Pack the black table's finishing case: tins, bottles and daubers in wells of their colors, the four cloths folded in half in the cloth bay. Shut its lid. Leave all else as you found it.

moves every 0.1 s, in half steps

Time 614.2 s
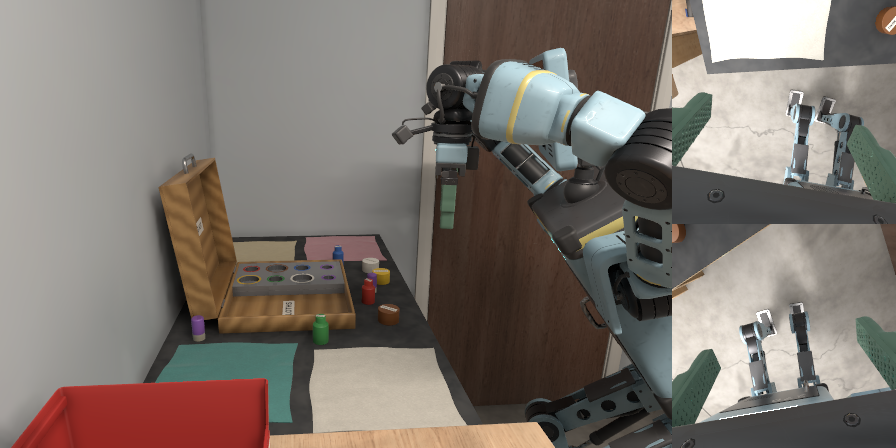C516 R579549546500600500519500598110e614531604 L552554452500600500521500598110e604521399

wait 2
R500502500 L500502500
Re500494504 Le500492498
Re502490506 Le500486496
Re502488508 Le500484494
Re500488508 Le498484494
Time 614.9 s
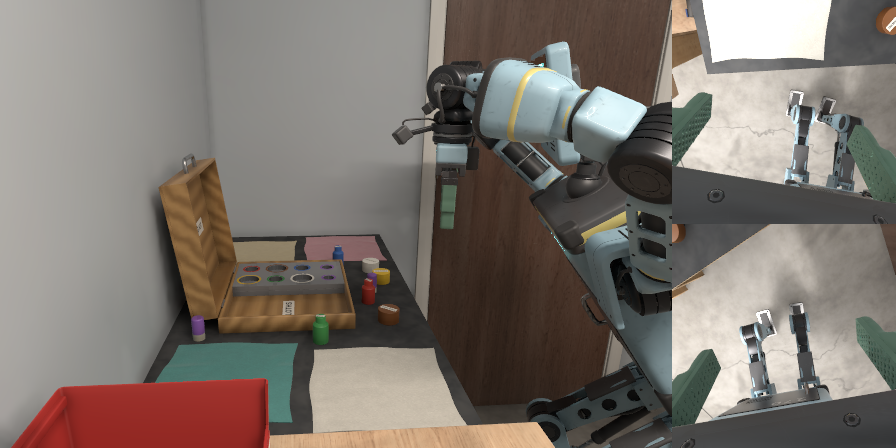C516 R579549546500600500519500598110e615529606 L552554452500600500521500598110e604519399

Re502484508 Le500480494
Re501482510 Le500478492
R500502500e501482510 L500502500e498476492
Re501480510 Le498474492
Re501478510 Le498472492
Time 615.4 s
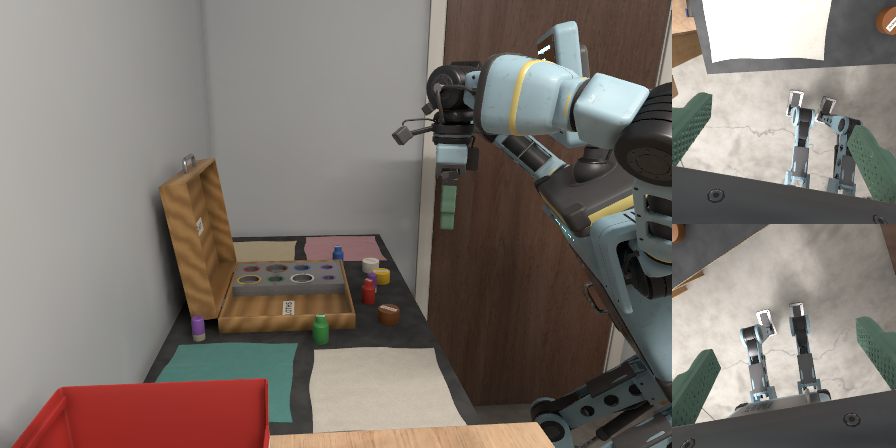C516 R579549546500600500519500598110e615524608 L552554452500600500521500598110e604513397

Re501476510 Le498470492
Re501476510 L502502500e498468494
Re501476510 Le498468494
Re504474508 Le498468494
Re504474508 Le498468496
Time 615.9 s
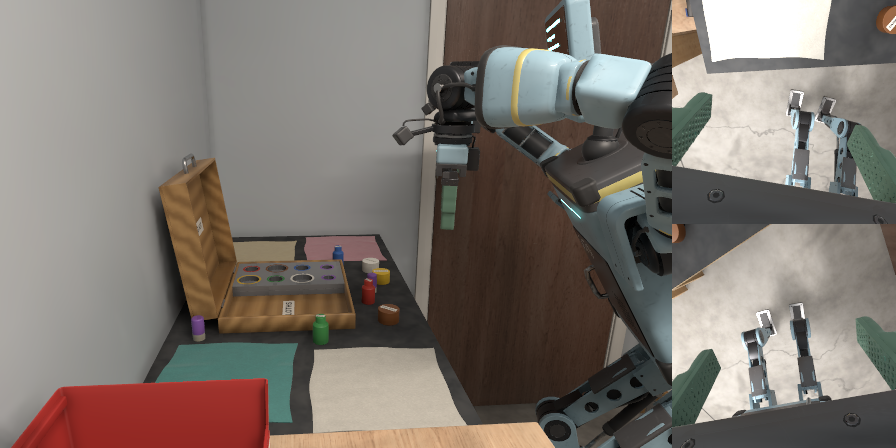C516 R579549546500600500519500598110e616517611 L552554452500600500521500598110e604504395

R500502500e502476506 Le496468496
Re502474506 Le496468498
Re504472506 Le498466498
Re504474504 Le498468498
Re504476502 Le498470500
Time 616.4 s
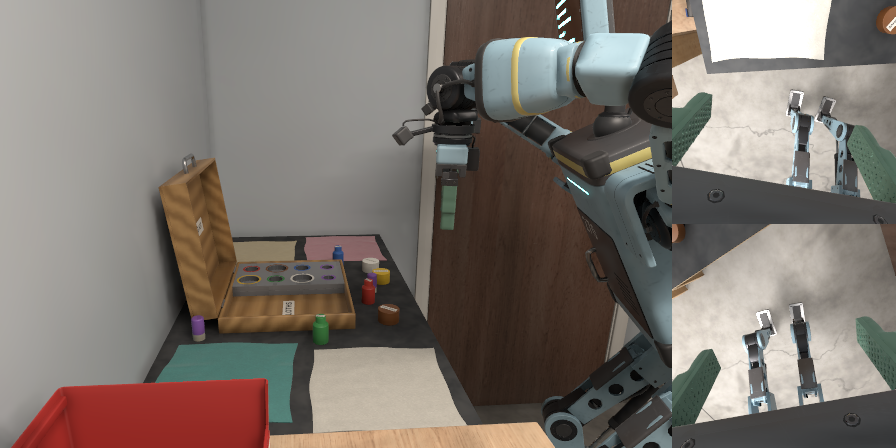C516 R579549546500600500519500598110e616510612 L552554452500600500521500598110e603495394

R500500500e502480502 L502500500e498474500
R500498500e502482502 Le498478500
R500498500e504484500 L500498500e500482500
R500498500e504486500 L500498500e500486502
Re502490500 L500496500e500488500
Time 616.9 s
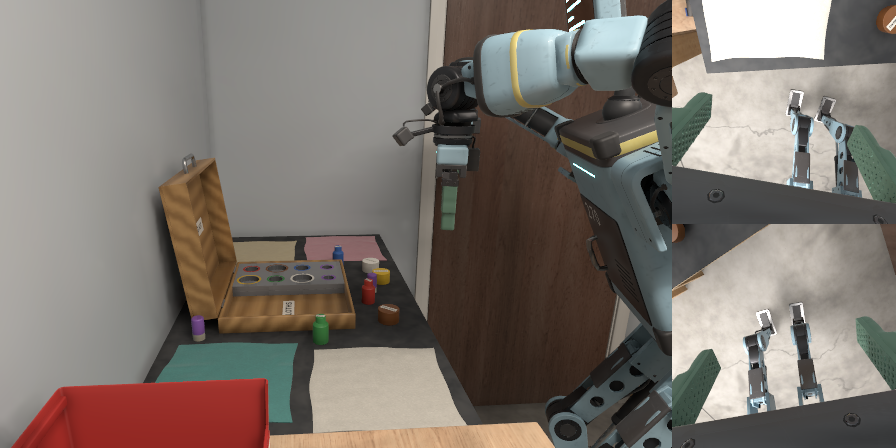C516 R579549546500600500519500598110e617505613 L552554452500600500521500598110e603489395

Le502492500
hold
hold
hold
hold
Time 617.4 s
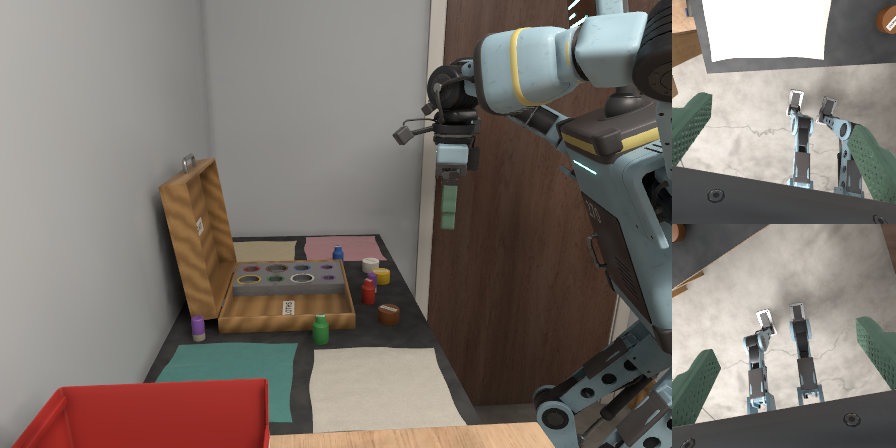C516 R579549546500600500519500598110e617505613 L552554452500600500521500598110e603488395

hold
B502499501
B509497506
B520493513
B532489520
B542485527
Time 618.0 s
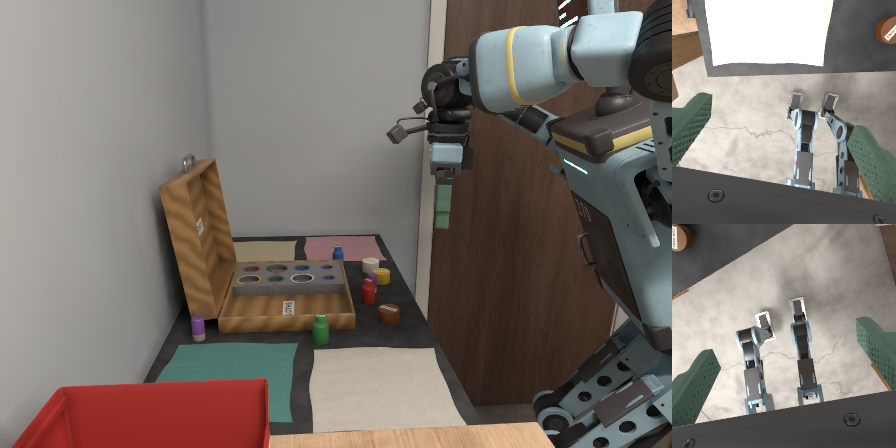C516 R571548546500600500516500599110e606505615 L547553451499600500517500599110e600488396

B551483532
B556481536
B559480538
B560480538
L500500500 B559481537
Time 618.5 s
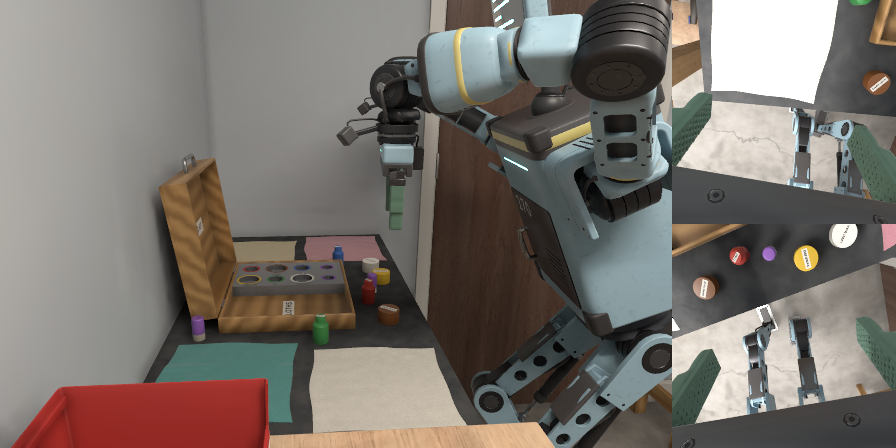C516 R540549548500600500504500600110e563505620 L528554450499600500505500600110e586488402

B554482535
B547484531
B539487525
B528491518
B516494511
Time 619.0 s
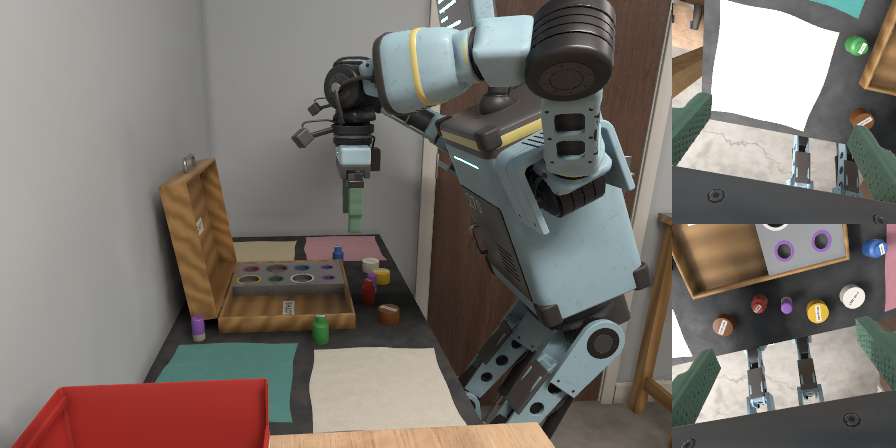C516 R509549545500600500492500600110e528505619 L509554446500600500493500600110e574488405

hold
hold
hold
hold
hold
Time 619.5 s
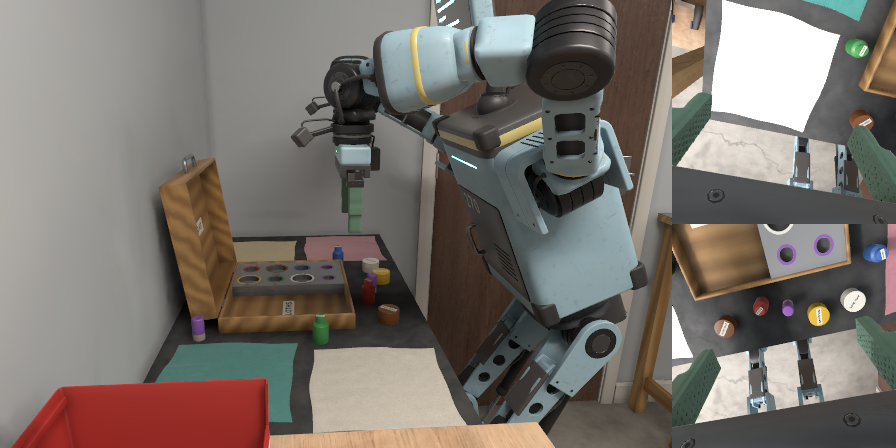C516 R509549544500600500491500600110e527505619 L509554446499600500492500600110e574488406

hold
hold
hold
hold
hold
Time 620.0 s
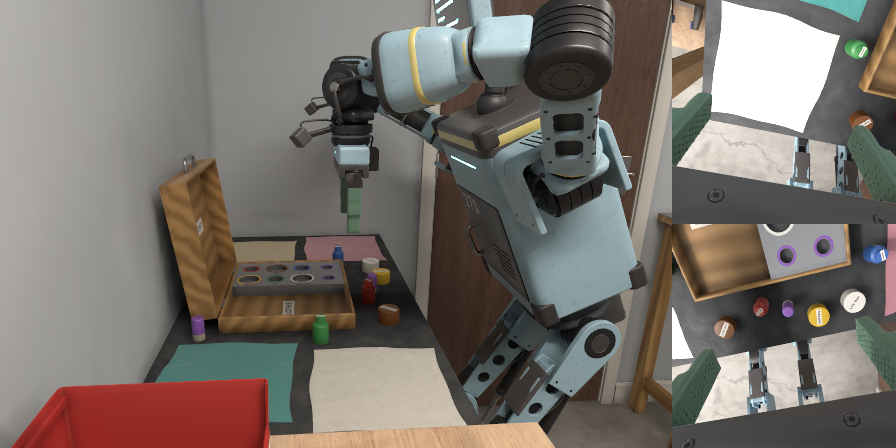C516 R508549544500600500491500600110e527505619 L509554446500600500492500600110e574488406

R507510490500500500497
R513522479500500500492
R520534467
R524540459500500500494
R529548454
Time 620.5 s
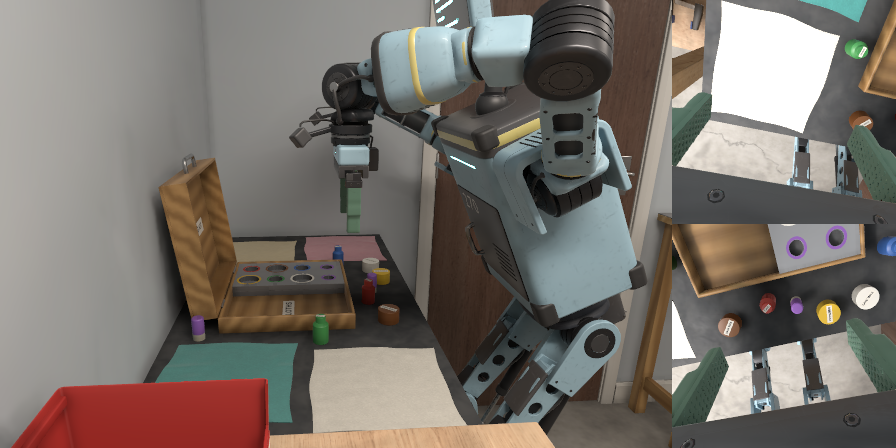C516 R512554539500600500491500600096e524506614 L509554446500600500492500600110e574488406

R531552448500500500494
R533554446e483506451
R533554446498500500494
R533554446
R533554446500500500494
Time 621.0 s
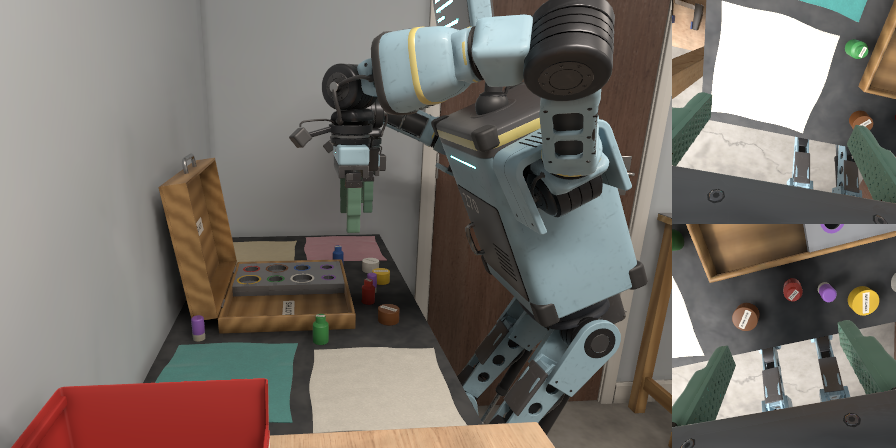C516 R521570523500600500491500600084e519509601 L509554446500600500492500600110e574488406

R531554446
R531556448500500500491
R529558450e491518441
R527564455
R522568463
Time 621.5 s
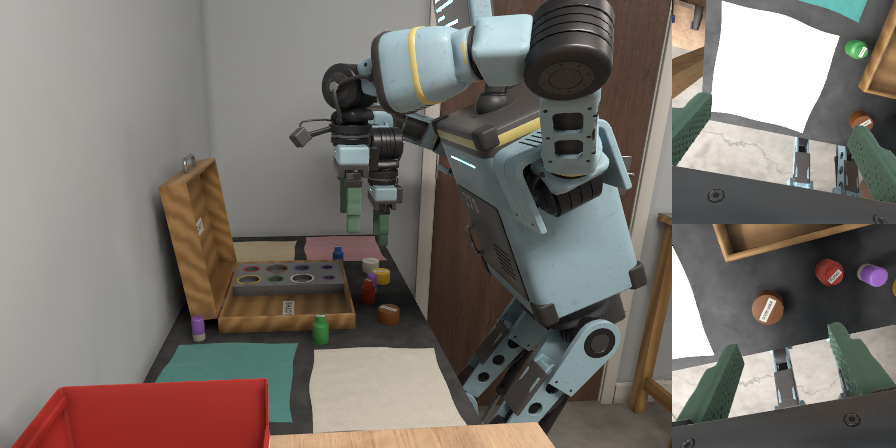C516 R530586509500600501491499600069e516515584 L509554446500600500492500600110e574488406

R520574471
R513578479
R509578484
R504570492e495534482
R502558498
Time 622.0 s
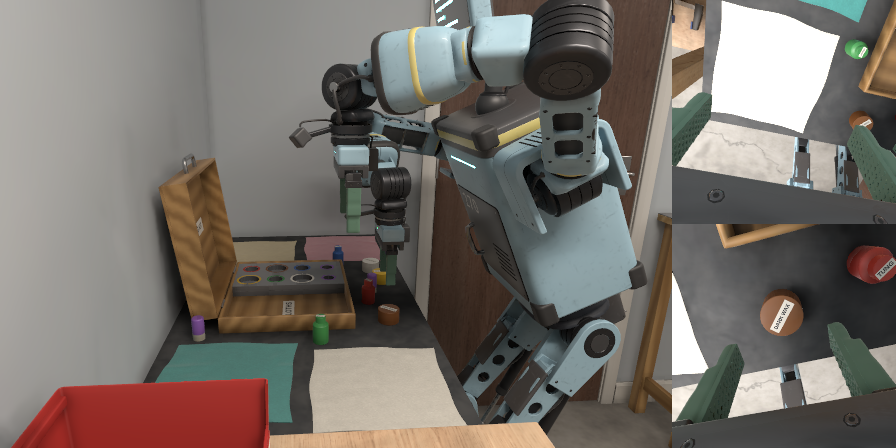C516 R533607504501600500491500600069e514526575 L509554446500600500492500600110e574488406

R500542502
R500528500
R500514500
hold
hold
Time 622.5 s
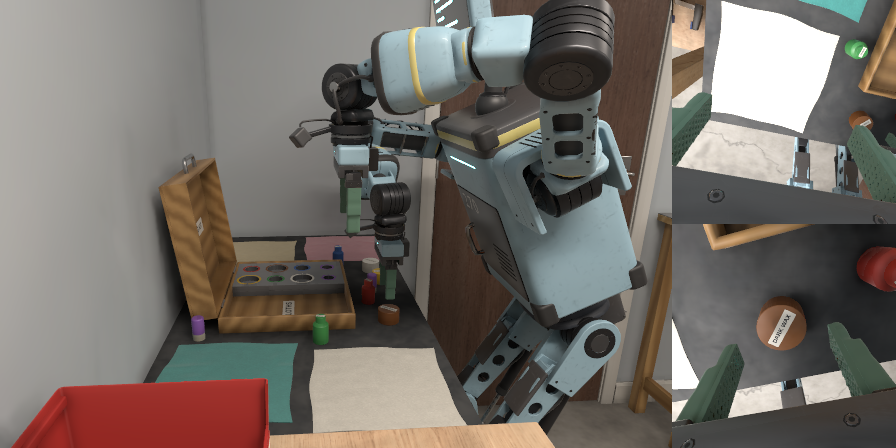C516 R533613504500600500491500600069e513530574 L509554446500600500492500600110e574488406

hold
R500506500
R502516498
R504524496
R506528496
R506534498
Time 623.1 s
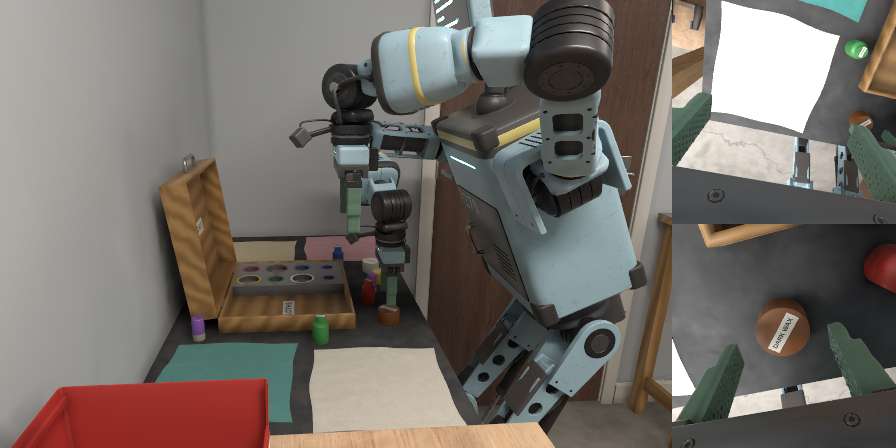C516 R534618504500600500491500600069e513533572 L509554446500600500492500600110e574488406

R504536498
R502532498
R500526498500500502500
R500520500
R500514500
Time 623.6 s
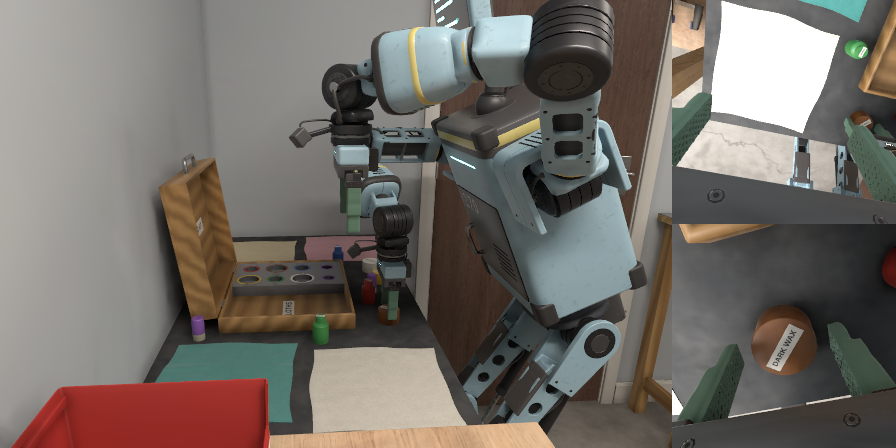C516 R535626503500600500491500600069e513538570 L509554446500600500492500600110e574488406

hold
hold
R500500500500500500496
hold
R500500500500500500496
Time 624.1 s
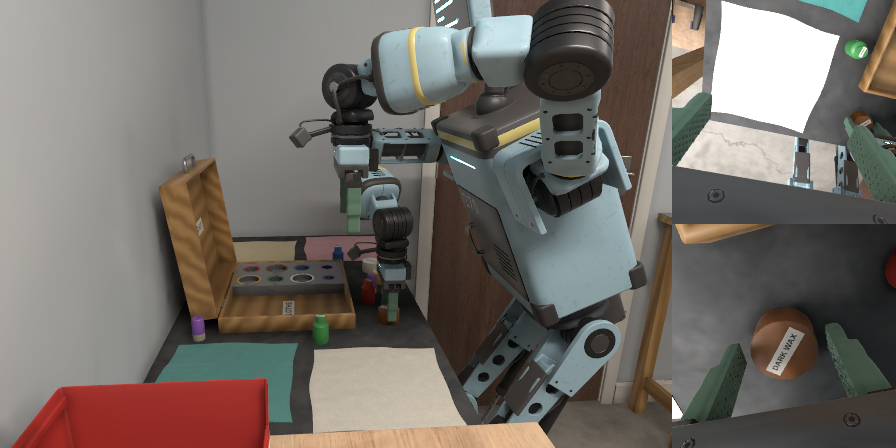C516 R535627503500600500491500600065e513539570 L509554446500600500492500600110e574488406

hold
R500500500500500500496
hold
R500500500500500500496
hold
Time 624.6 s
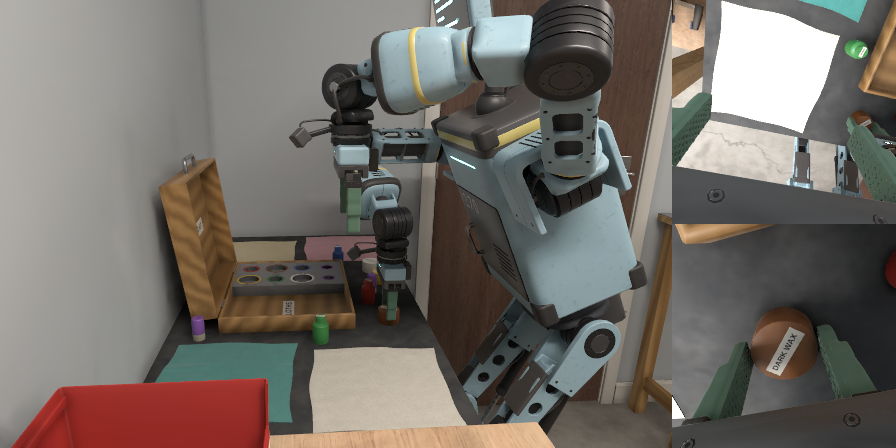C516 R535627503500600500491500600053e513539570 L509554446500600500492500600110e574488406

R500500502500500500496
hold
R500500500500500500496
hold
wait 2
R500484500
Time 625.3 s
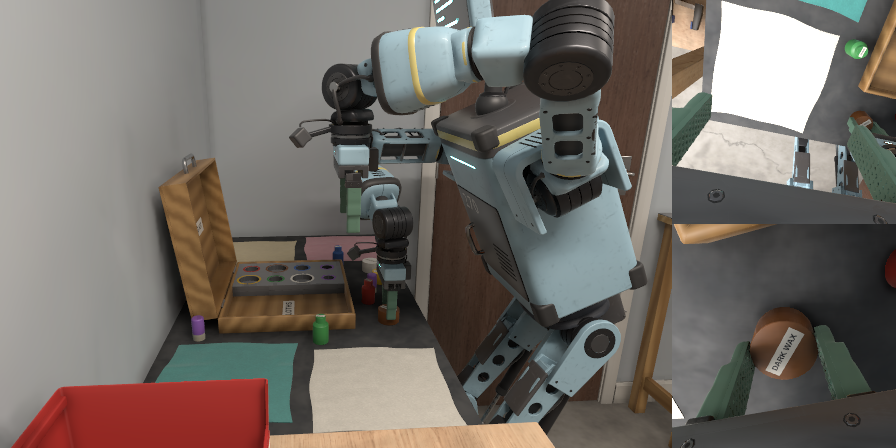C516 R535627503500600500491500600049e513539570 L509554446500600500492500600110e574488406

R500466500
R500448500e502462506
R498438502
R485432511
R471438524500500498500
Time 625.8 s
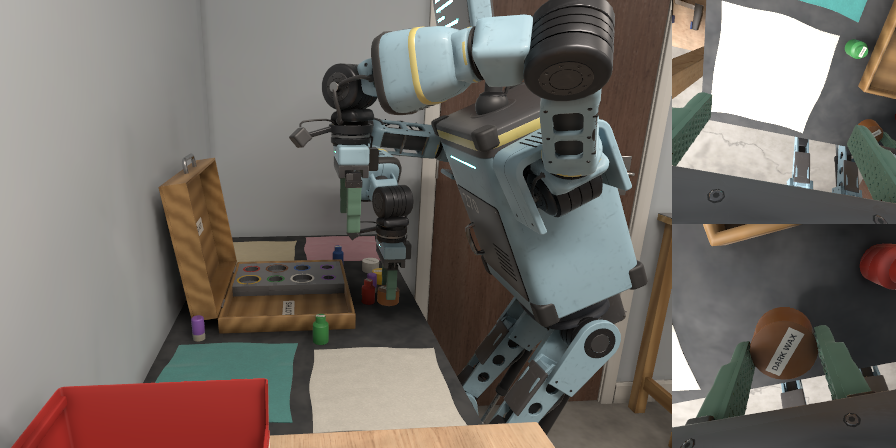C516 R533613504499600500491500600049e513529574 L509554446500600500492500600110e574488406

R454460537
R441484549
R435496554
R435500554
R435500554
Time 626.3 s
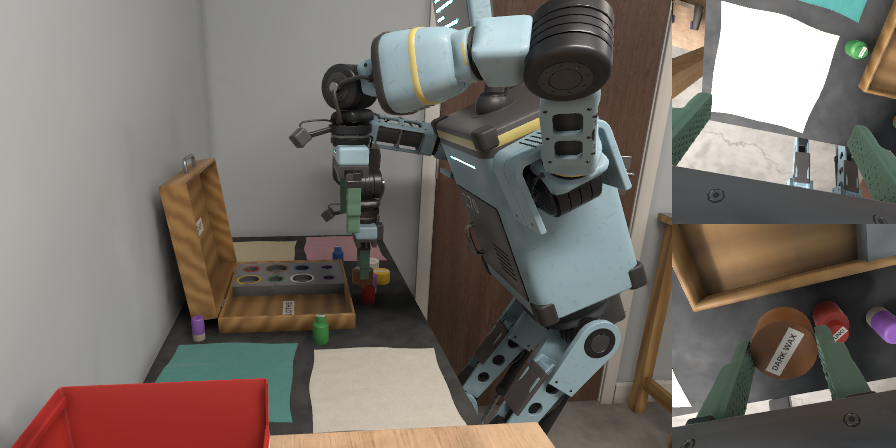C516 R518608517500600500491500600049e513527591 L509554446500600500492500600110e574488406

R435500554e505496556
R435500554e505500548
R435500554e507500549
R435502554
R435500554
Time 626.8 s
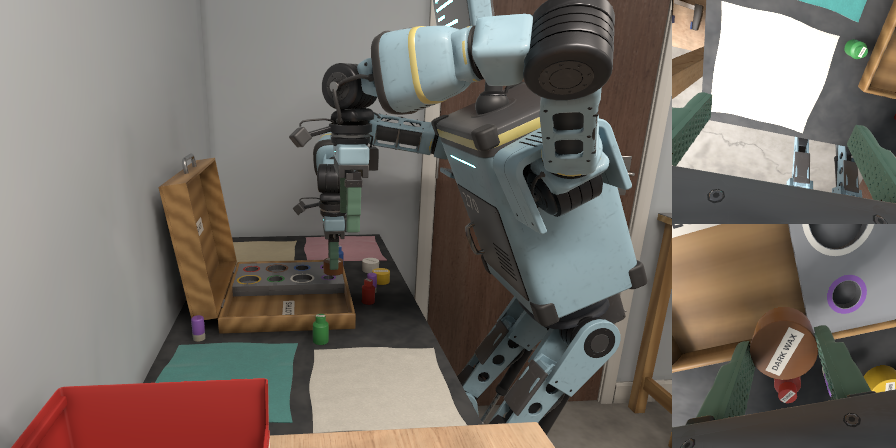C516 R500607532500600500491500600049e514528604 L509553446499600500492500600110e574488406

R437502554
R435500554
R435500554
R435500554
R435500552
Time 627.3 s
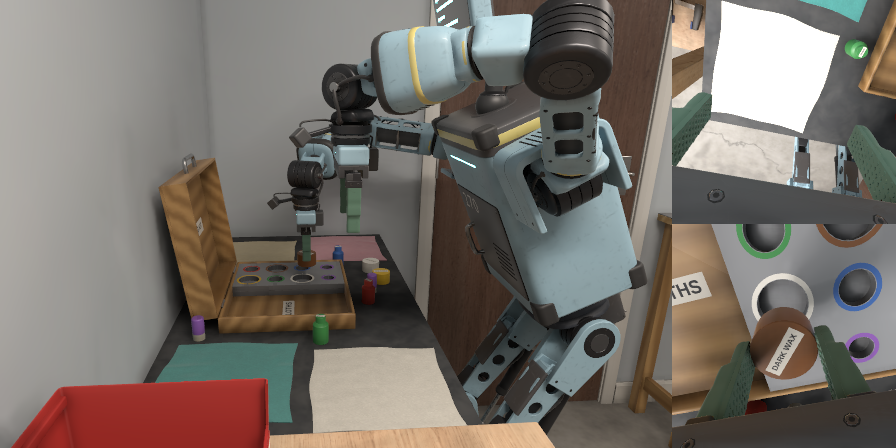C516 R482608546500600500491500600049e516531613 L509554446500600500492500600110e574488406

R435500554
R435500554
R437504552
R449514543
R462522530
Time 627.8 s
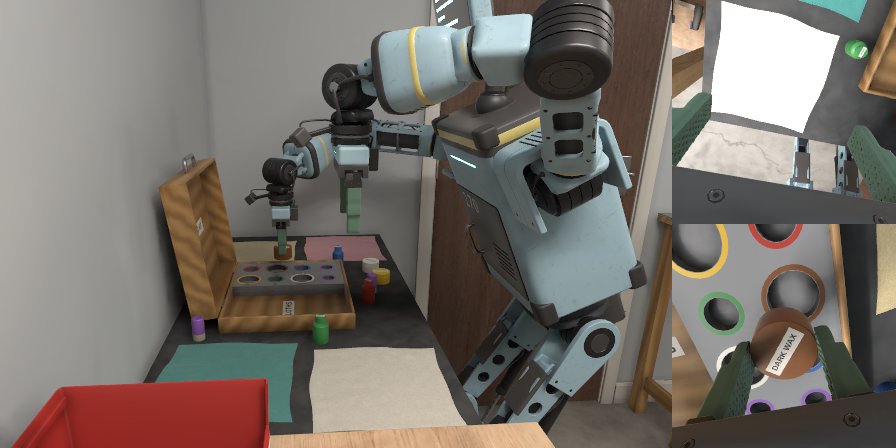C516 R466609559500600500491500600049e516535615 L509554446500600500492500600110e574488406

R479526517e496510494
R492522506
R498512502
hold
hold
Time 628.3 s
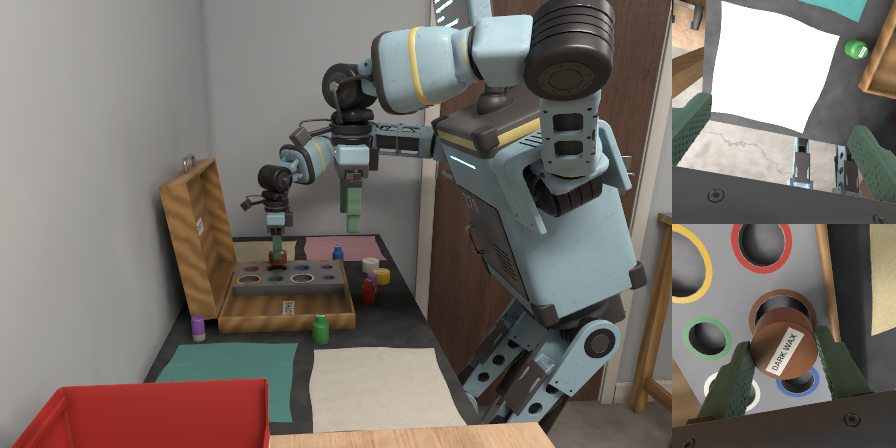C516 R462614562500600500491500600049e516537614 L509554446500600500492500600110e574488406

hold
R500502500
R498506500
R496510498
R496512498
R498512500
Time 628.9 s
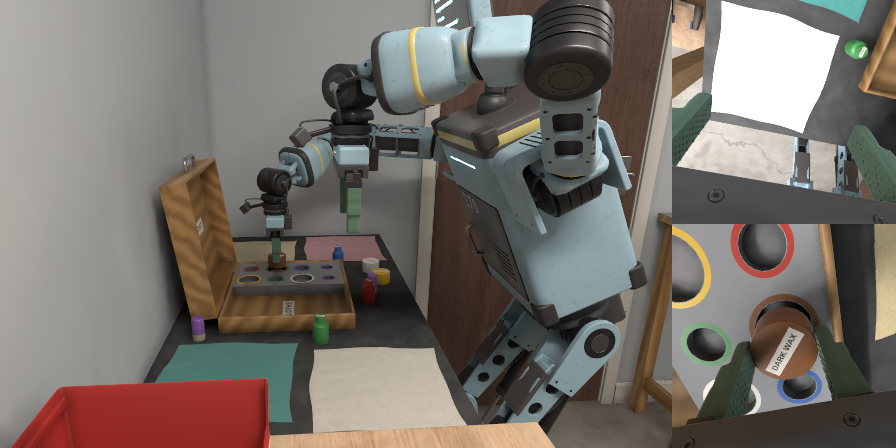C516 R461616562500600500491500600049e515538613 L509554446500600500492500600110e574488406

R498510500
R500508500
R500508500
R500510500
R500510500
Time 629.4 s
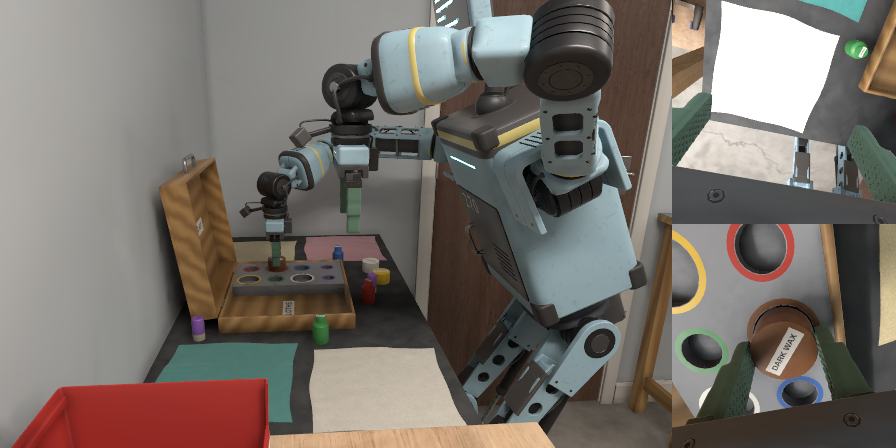C516 R461618562500600500491500600049e515539613 L509554446500600500492500600110e574488406

R500510500
R500510500
R500510500
R500510500
R500508500
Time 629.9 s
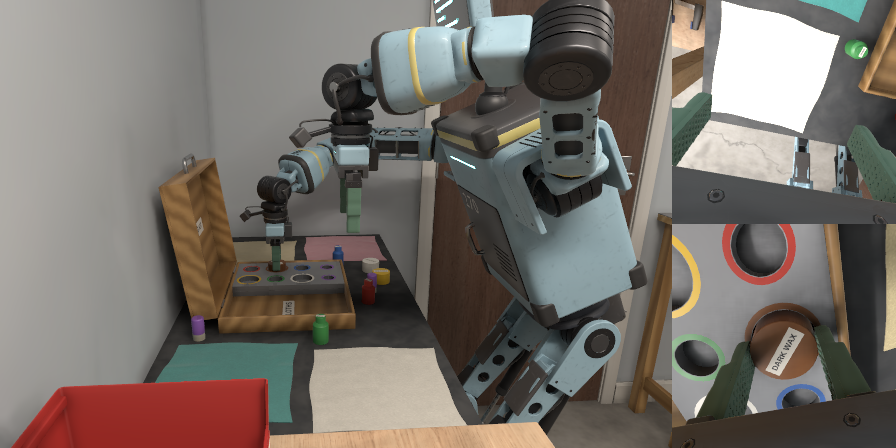C516 R461621562500600500491500600049e515541612 L509554446500600500492500600110e574488406

R500504500
R500504500
hold
hold
R500500500
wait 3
R500500500500500500513
hold
hold
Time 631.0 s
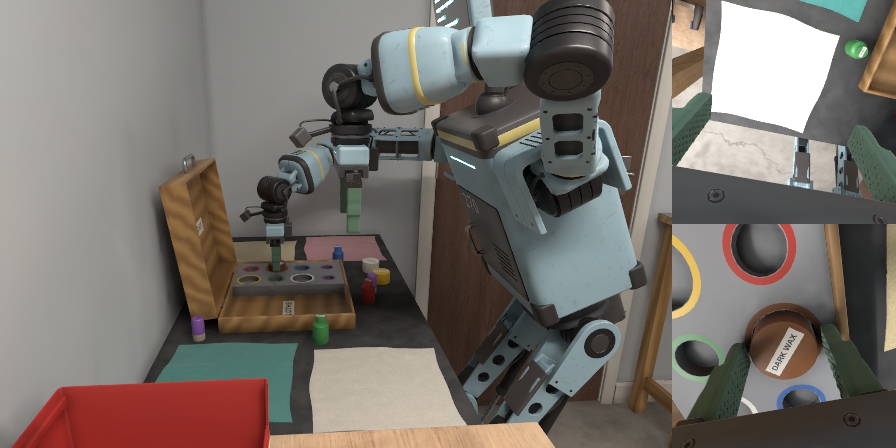C516 R461621562500600500491500600058e515541612 L509554446500600500492500600110e574488406

hold
hold
hold
R500484500
R502468500
R504448500500502500500
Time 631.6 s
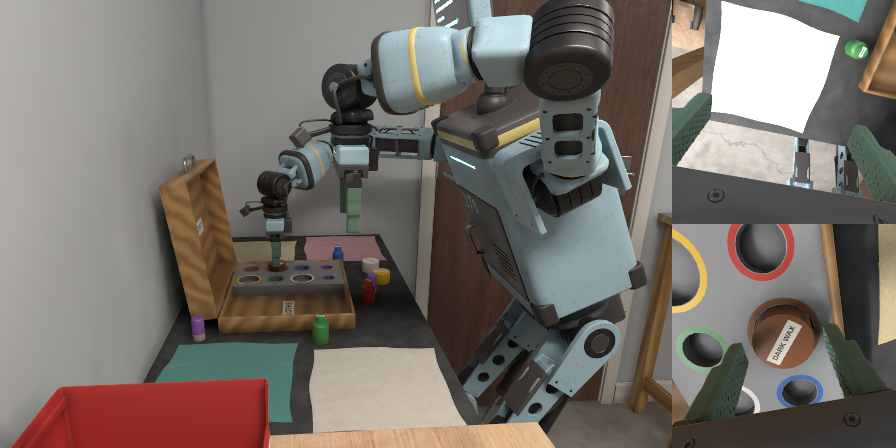C516 R461618562500600500491500600062e515539613 L509554446500600500492500600110e574488406

R514440499
R538446498
R566464498500500498503
R584482499
R590494497500500500500e522478541
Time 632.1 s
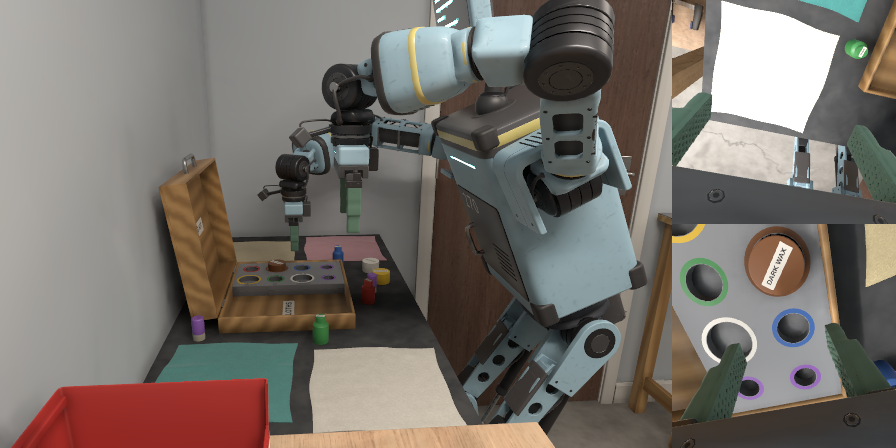C516 R477606562500600500492500600065e519531622 L509554446500600500492500600110e574488406

R590500497e520482535
R590500497e520484533
R590500497
R590500497
R590500497
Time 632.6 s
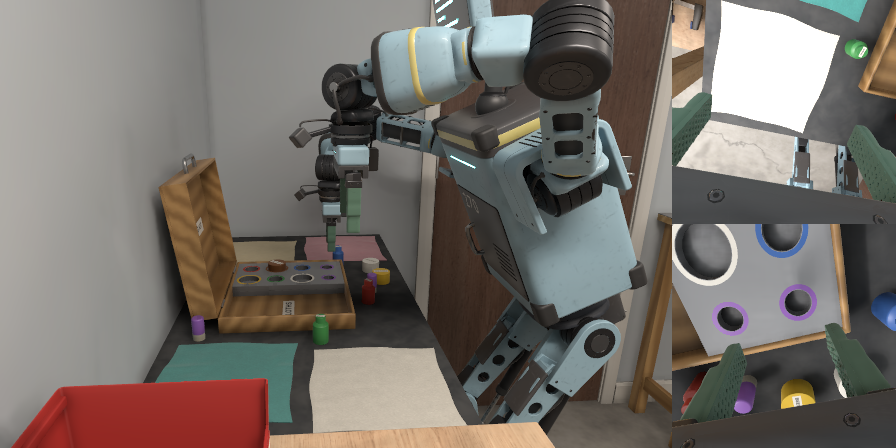C516 R499606562500600500492500600065e525528631 L509554446500600500492500600110e574488406

R592500497500500498503
R590500497e509490511
R590500495
R590502495
R584508497
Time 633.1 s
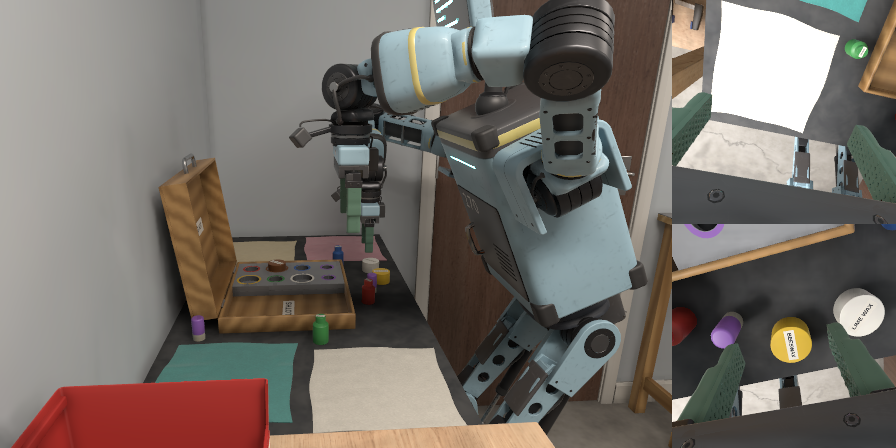C516 R524606561500600500492500600068e527526634 L509554446500600500492500600110e574488406

R564524500
R542538498
R522538499e490520491
R508530500e494514496
Re496504494
